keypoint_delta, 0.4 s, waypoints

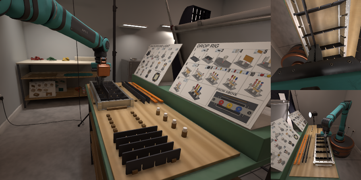R -199 208 857, 0 100 0, 93 0 37, 2. Camera 299, 1 27 96, 100 -5 0

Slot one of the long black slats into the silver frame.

R500511500505500501497500497
